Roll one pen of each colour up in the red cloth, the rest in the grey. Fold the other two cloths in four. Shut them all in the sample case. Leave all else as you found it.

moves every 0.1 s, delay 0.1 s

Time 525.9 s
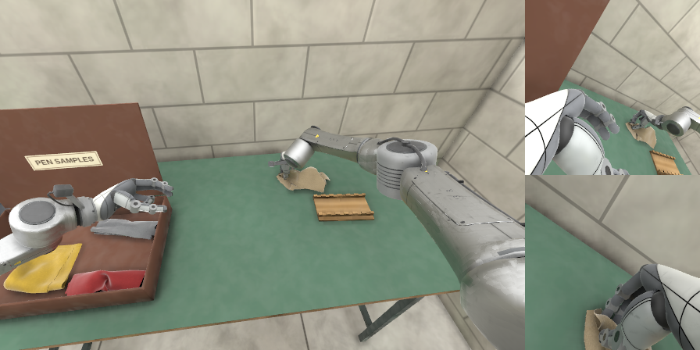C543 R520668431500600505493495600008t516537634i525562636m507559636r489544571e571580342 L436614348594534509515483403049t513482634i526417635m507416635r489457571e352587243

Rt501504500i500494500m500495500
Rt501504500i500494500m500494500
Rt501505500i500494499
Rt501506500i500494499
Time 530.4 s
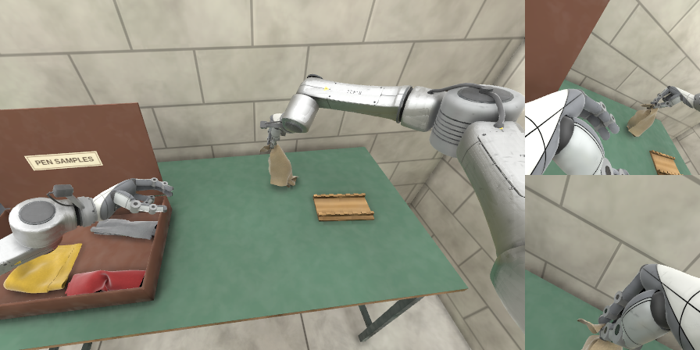C543 R504619420483598513487484598000t517541635i526553636m506552636r489547560e588553343 L436614348594534508515483403049t513482634i526417635m507416635r489457571e352587243

R488465485500498504500t502521492
R489466485500499504500t502522492
R489466484500498503500t502522492
R490466482500498503500t502522492
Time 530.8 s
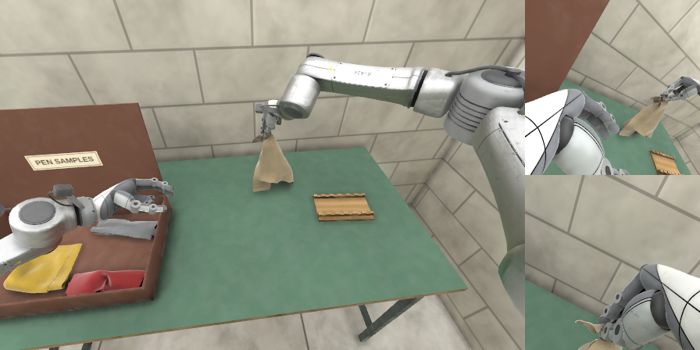C543 R499604413477596513486483598000t517541635i526553636m506552636r489547560e591546342 L436614348594534508515483403049t513482634i526417635m507416635r489457571e352587243

R491467479500498504500t502521492
R493470475500499504500t502521492
R496471472500499503500t502521492
R498473469499499503500t502522492
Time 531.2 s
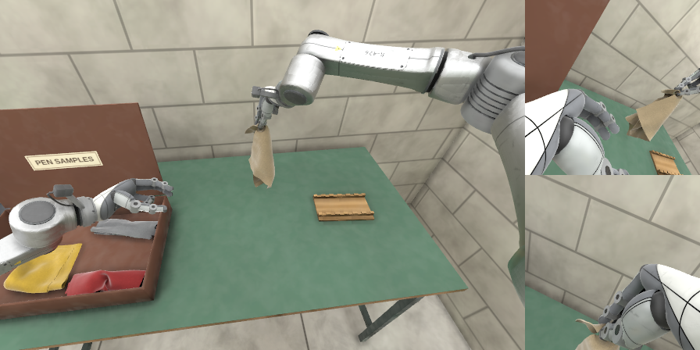C543 R495590404472595513485482597000t517541635i526553636m506552636r489547560e594539340 L436614348594534508515483403049t513482634i526417635m507416635r489457571e352587243

R499475468499499504500t502522492
R499475468499499504500t502521492
R500476468499499503500t502521492
R500479472499499502500t502521492
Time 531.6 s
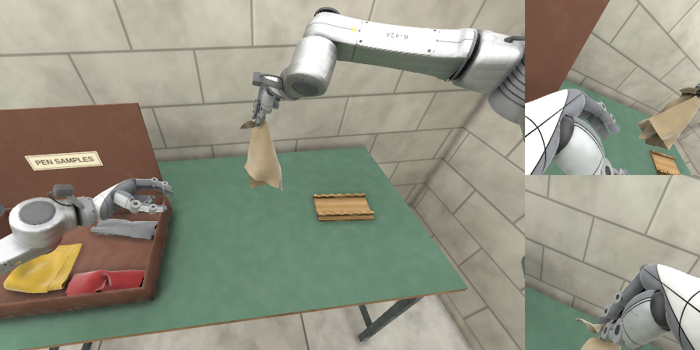C543 R495579391467594512484482597000t517541635i526553636m506552636r489547560e599534337 L436614348594534508515483403049t513482634i526417635m507416635r489457571e352587243

R499482476499499502500t502522492
R500487482499500502500t502522492
R500491487t502521492
R501495492t502521492
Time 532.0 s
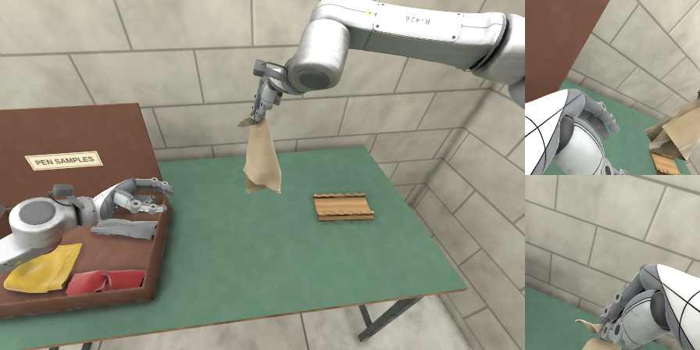C543 R495572382464593511485482597000t517541635i526553636m506552636r489547560e603529334 L436614348594534508515483403049t513482634i526417635m507416635r489457571e352587243

Rt502521492
Rt502522492
Rt502522492
Rt502521492
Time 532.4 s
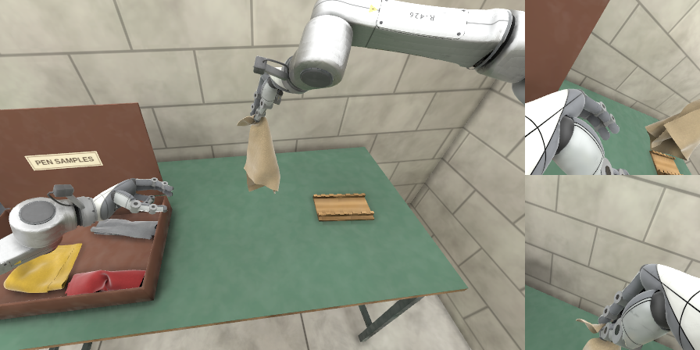C543 R495571381464593511485482597000t517541635i526553636m506552636r489547560e603528333 L436614348594534509515483403049t513482634i526417635m507416635r489457571e352587243

R500500499t502521492
Rt502521492
Rt502522492
Rt502522492
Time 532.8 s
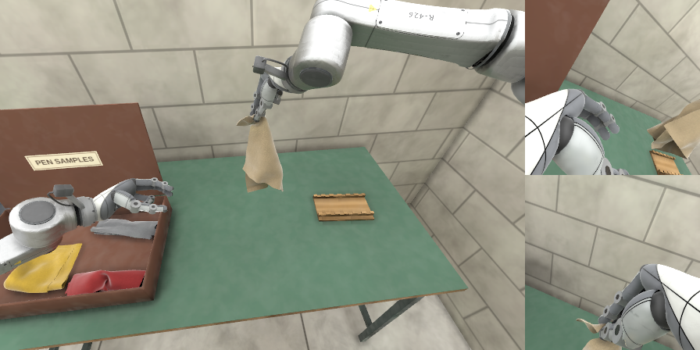C543 R495571381464593511485482597000t517541635i526553636m506552636r489547560e603528334 L436614348594534509515483403049t513482634i526417635m507416635r489457571e352587243

Rt502521492
Rt502521492
Rt502521492
Rt502522492
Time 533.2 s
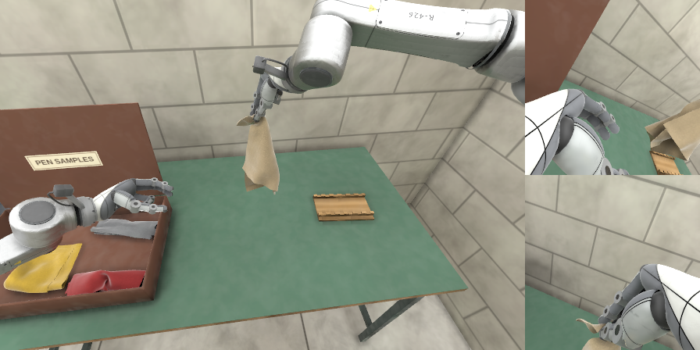C543 R495571381464593511485482597000t517541635i526553636m506552636r489547560e603528334 L436614348594534509515483403049t513482634i526417635m507416635r489457571e352587243

Rt502522492
Rt502521492
Rt502521492
Rt502521492
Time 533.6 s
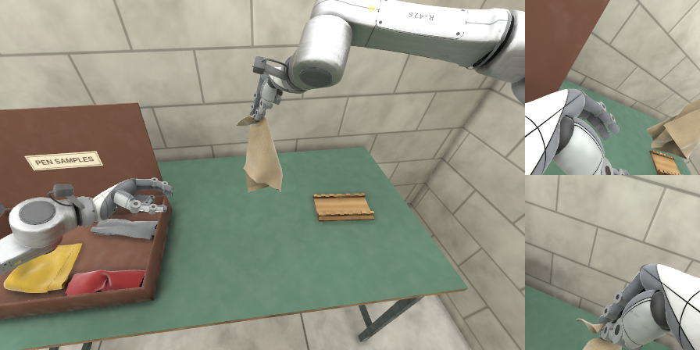C543 R495571381464593511485482597000t517541635i526553636m506552636r489547560e603528334 L436614348594534509515483403049t513482634i526417635m507416635r489457571e352587243

Rt502522492
Rt502522492
Rt502521492
Rt502521492
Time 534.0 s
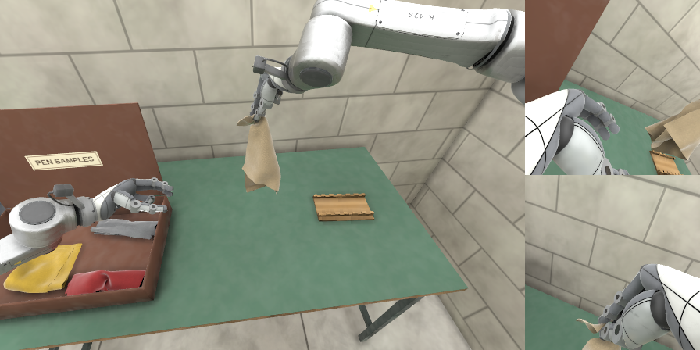C543 R495571381464593511485482597000t517541635i526553636m506552636r489547560e603528334 L436614348594534509515483403049t513482634i526417635m507416635r489457571e352587243

Rt502521492
Rt502522492
Rt502522492
Rt502521492
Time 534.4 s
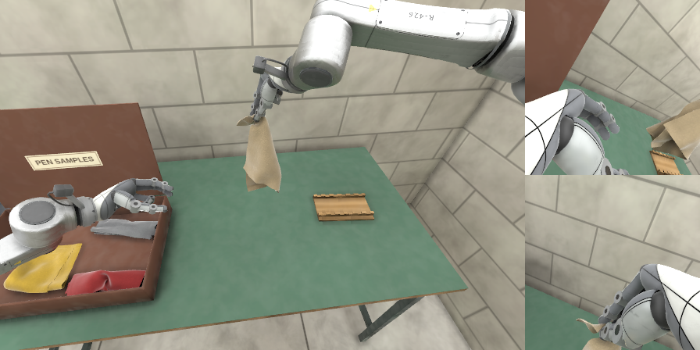C543 R495571381464593511485482597000t517541635i526553636m506552636r489547560e603528334 L436614348594534509515483403049t513482634i526417635m507416635r489457571e352587243

Rt502521492
Rt502521492
Rt502522492
Rt502522492
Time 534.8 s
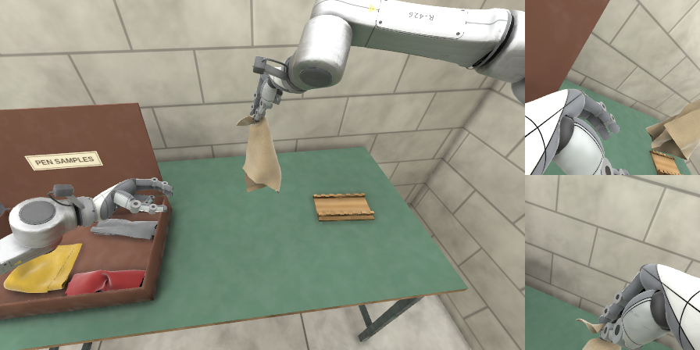C543 R495571381464593511485482597000t517541635i526553636m506552636r489547560e603528334 L436614348594534509515483403049t513482634i526417635m507416635r489457571e352587243

Rt502521492
Rt502521492
Rt502521492
Rt502522492 L501501504501498501500
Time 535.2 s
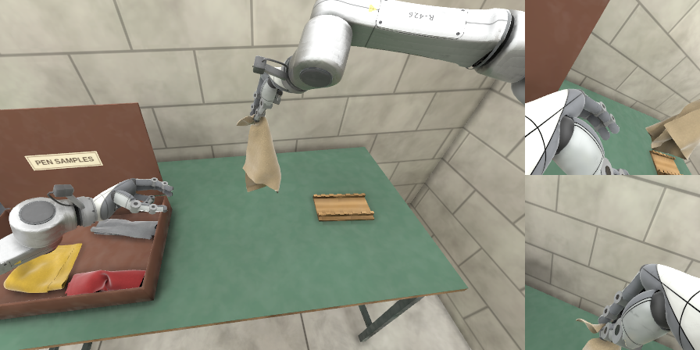C543 R495571381464593511485482597000t517541635i526553636m506552636r489547560e603528334 L436614348594534509515483403049t513482634i526417635m507416635r489457571e352587243

Rt502522492 L502501514503495502500
Rt502521492 L504500527506492503500e505503520
Rt502521492 L507496538510490503500e508504528
Rt502521492 L511488546514488502500e510500537
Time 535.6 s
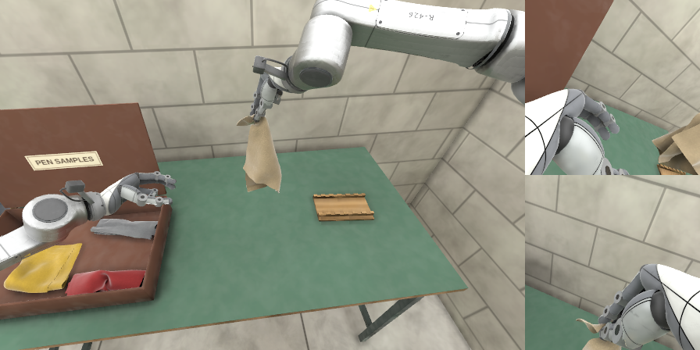C543 R495571381464593511485482597000t517541635i526553636m506552636r489547560e603528334 L437614357592536518523490403049t513482634i526417635m507416635r489457571e353587247

Rt502522492 L516478549519488500500e511494543
Rt502522492 L522468547524491497500e514490548
Rt502521492 L529459539527496495500e516485550
Rt502521492 L538452528529504494500e518480550
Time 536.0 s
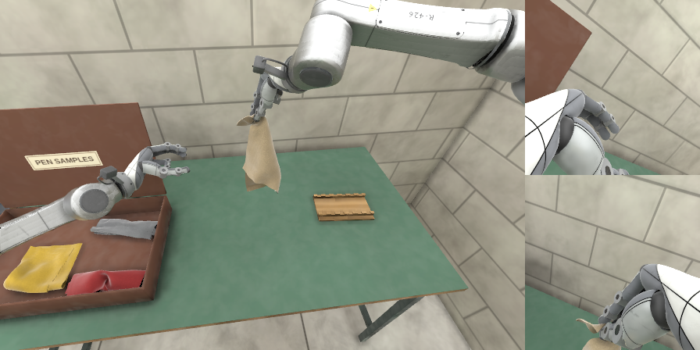C543 R495571381464593511485482597000t517541635i526553636m506552636r489547560e603528333 L444603378588525540537517409049t513482634i526417635m507416635r489457571e358586264

Rt502521492 L542453515528510494500e520480547
Rt502522492 L544458502525514495500e520480541
Rt502522492 L540467493520516496500
Rt502521492 L533475489515516498500
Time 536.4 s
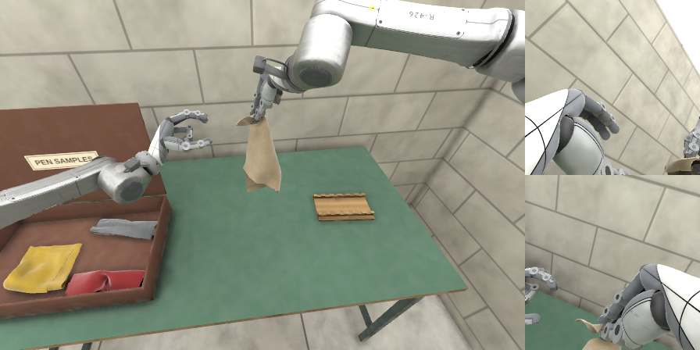C543 R495571381464593511485482597000t517541635i526553636m506552636r489547560e603528333 L461583383595504532526549417049t513482634i526417635m507416635r489457571e365578284

Rt502521492 L523485489510514499500
Rt502521492 L512492492506508500500
Rt502522492 L504498496502503500500
Rt502522492
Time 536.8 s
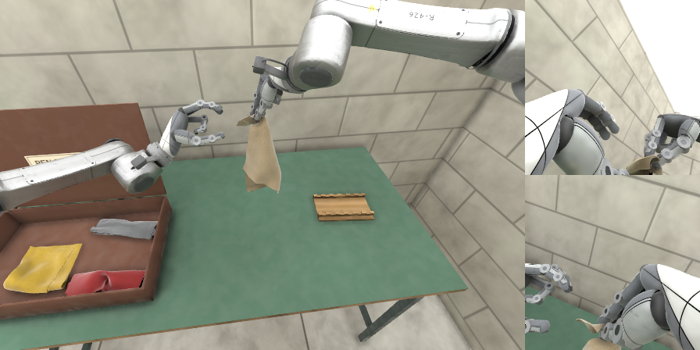C543 R495571381464593511485482597000t517541635i526553636m506552636r489547560e603528333 L470577380599500516513560421049t513482634i526417635m507416635r489457571e370572292

Rt502521492
Rt502521492
Rt502521492 L501500499t501496500i500501500m500502500
Rt502522492 L504500500t501493500i500505500m500505500
Rt502522492 L508500501i500508500m500508500
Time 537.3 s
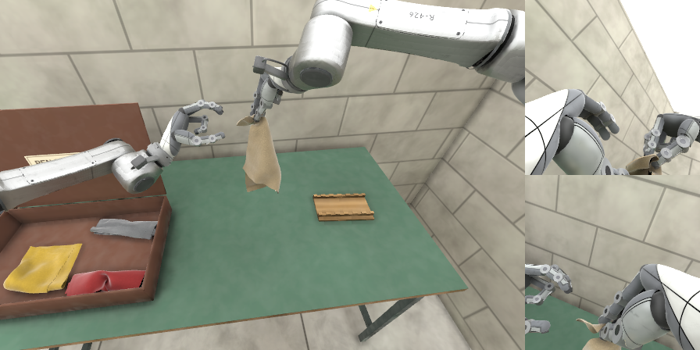C543 R495571381464593511485482597000t517541635i526553636m506552636r489547560e603528333 L470578380599500516513560421046t514480634i526417635m507417635r489457571e370572293

Rt502521492 L512500501t501495500i500504500m500505500
Rt502521492 L515500502t501496500i500504500m500505500
Rt502521492 L515500502t500498500i500501500m500501500
Rt502522492 L515500502t500492498i499504499m500504499r500500498
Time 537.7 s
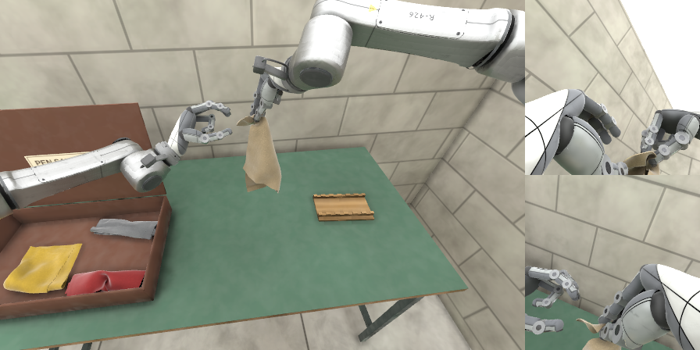C543 R495571381464593511485482597000t517541635i526553636m506552636r489547560e603528333 L475578381599500516513560421032t515473634i526424635m507425635r489457571e372574295

Rt502522492 L515500502t500499500i500502500m500501500r500500501
Rt502521492 L515499501t500497499i500501500m500502499r500500501
Rt502521492 L513500501t500493499i500503500m500504499r500500498
Rt502521492 L511500501t500502501i500498501m500499501r499500500
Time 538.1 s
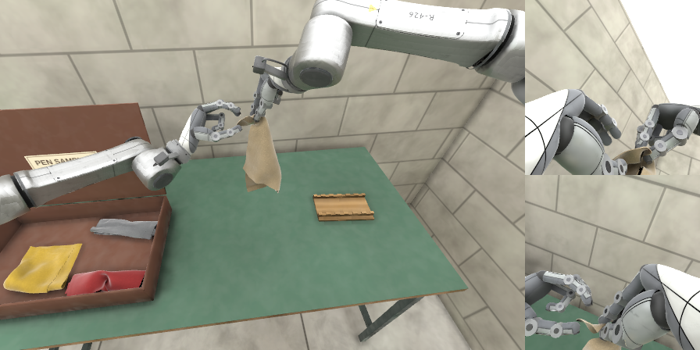C543 R495571381464593511485482597000t517541635i526553636m506552636r489547560e603528333 L481577382599500516513560421026t515469633i525426635m507427634r489457571e376576298

Rt502522492 L508500500t500499500i500501500m500500501r500500499
Rt502522492 L505500500t499506501i500499500m500498501r500500502
Rt502521492 L503501499
Rt502521492 Lr500500501
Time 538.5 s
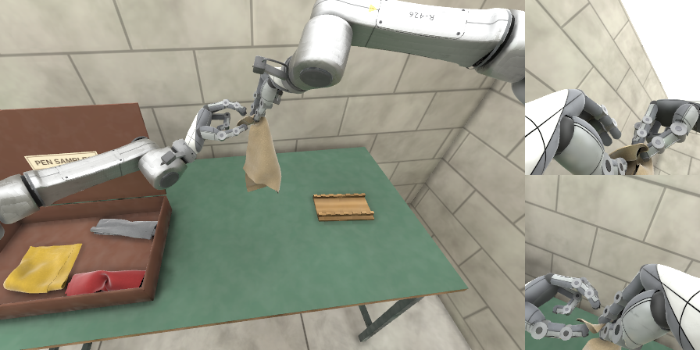C543 R495571381464593511485482597000t517541635i526553636m506552636r489547560e603528333 L484577383599500516513560421027t515470634i525427635m507427635r489457571e378578300

Rt502521492
Rt502522492 L500500499
Rt502522492 Lt500498500i500501500m500502500
Rt502521492 Lt501495500i500504500m500505500
Rt502521492
Rt502521492 Lt501496500i500504500m500505500
Rt502522492 Lt501496500i500504500m500505500
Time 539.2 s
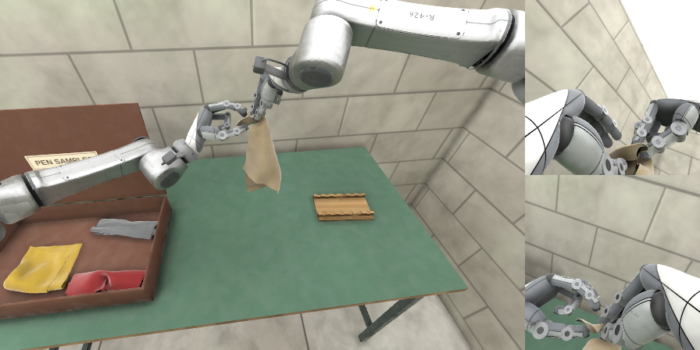C543 R495571381464593511485482597000t517541635i526553636m506552636r489547560e603528333 L485577383599500516513560421022t515468634i525429635m507431635r489457572e378578300

Rt502522492 Li500504500m500505500
Rt502521492 Lt501496500i500504500m500505500
Rt502521492 Lt501496500i500504500m500505500
Rt502521492 Li500504500m500505500
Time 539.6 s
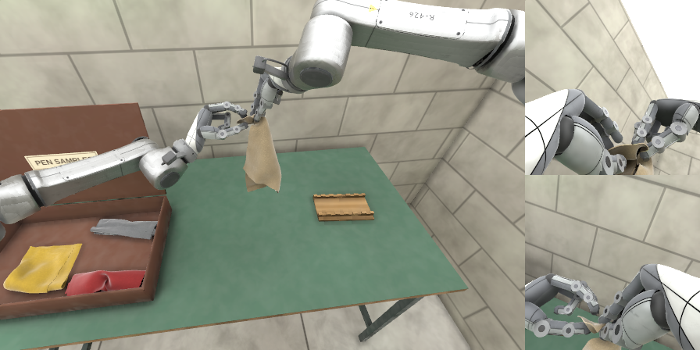C543 R495571381464593511485482597000t517541635i526553636m506552636r489547560e603528333 L485577383599500516513560421012t516464634i525434635m507437635r489457572e378578300

Rt502522492 Lt501496500i500504500m500505500
Rt502522492 Li500504500m500505500
Rt502521492 Lt501496500i500504500m500505500
Rt502521492 Lt501496500i500504500m500505500
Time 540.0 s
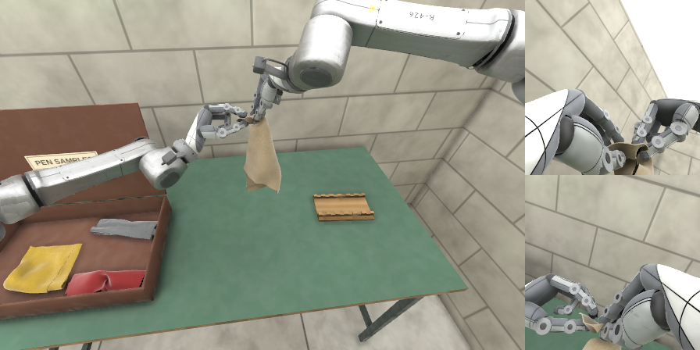C543 R495571381464593511485482597000t517541635i526553636m506552636r489547560e603528333 L485577383599500516513560421002t517459634i525439635m507443636r489457572e378578300

Rt502521492 Li500505500m500505499
Rt502522492 Lt501495500i500505500m500504499
Rt502522492 Lt501494500i500505500
Rt502521492 Lt500497499
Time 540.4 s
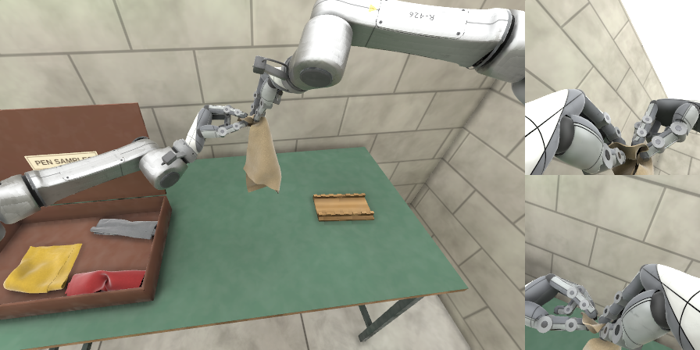C543 R495571381464593511485482597000t517541635i526553636m506552636r489547560e603528333 L485577383599500516513560421000t517459635i526443636m507446636r489457572e378578300

Rt502521492 Lt501488496i498506498m499508497r500500498
Rt502521492 Lt502480492i497510496m498511494r500500497
Rt502522492 Lt503475490i497512495m498512493r500500497
Rt502522492 Lt503475490r500500497
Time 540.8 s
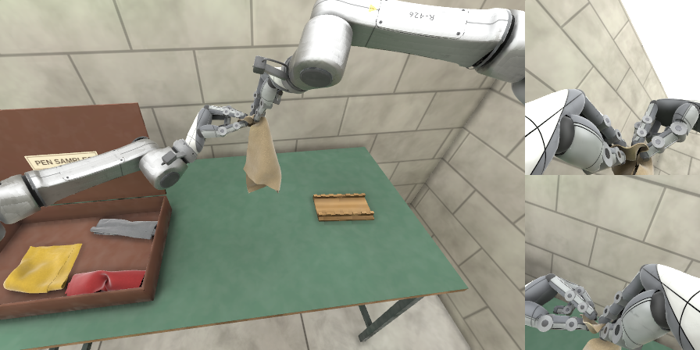C543 R495571381464593511485482597000t517541635i526553636m506552636r489547560e603528333 L485577383599500516513560421000t517458635i526445636m507448636r489457570e378578300

Rt502521492 Lt503476491r500500497
Rt502521492 Lt503477491i495511496r500500497
Rt502521492 Lt503477491r500499497
Rt502522492 Lt503477491r500499497
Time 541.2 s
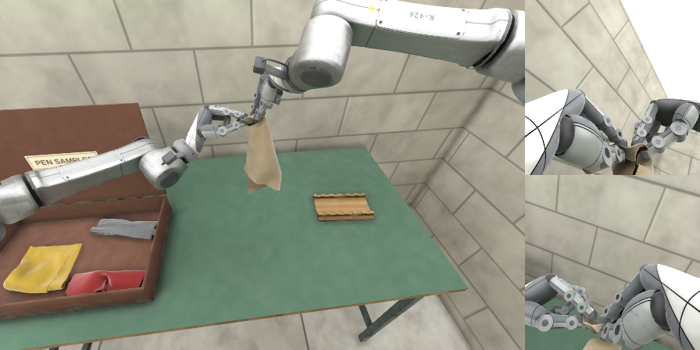C543 R495571381464593511485482597000t517541635i526553636m506552636r489547560e603528333 L485577383599500516513560421000t517456635i528445636m505450635r489456566e378578300

Rt502522492 Lt503477491r500499497
Rt502521492 Lt503477491r500499497
Rt502521492 Lt503477491
Rt502521492 Lt503477491r500499498
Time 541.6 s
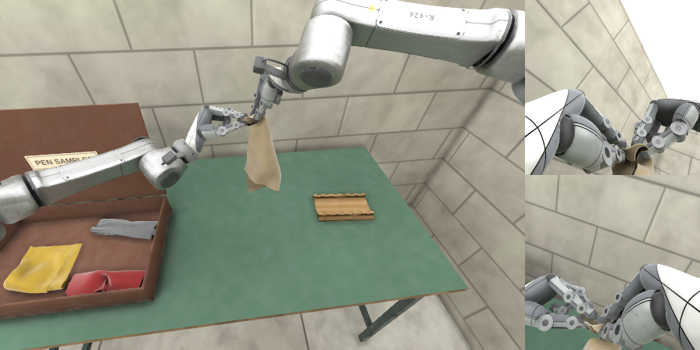C543 R495571381464593511485482597000t517541635i526553636m506552636r489547560e603528333 L485577383599500516513560421000t517456635i527445636m505450635r489455562e378578300

Rt502522492 Lt503477491r500499499
Rt502522492 Lt503477491r500499499
Rt502521492 Lt503477491
Rt502521492 Lt503477491
Rt502521492 Lt503477491
Rt502522492 Lt503477491
Rt502521493i497491497m499491495 Lt503477491
Rt501509496i499501500m500502498r500498503 Lt503477491
Rt498490499i502518501m501518500r500499505 Lt503477491
Rt497478499i500529500m501529500r500497508 Lt503477491
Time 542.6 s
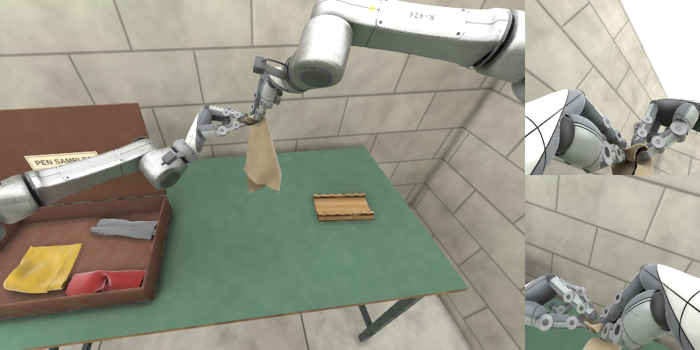C543 R495571381464593511485482597000t517541635i526554636m506554635r489546562e603528333 L485577383599500516513560421000t517456635i527445636m505450635r489454560e378578300

Rt496476500i500527499m500523500r500499506 Lt503477491
Ri499515499m500515499r500499505 Lt503477491
Ri499505499r500499503 Lt503477491
Rt500499500 Lt503477491
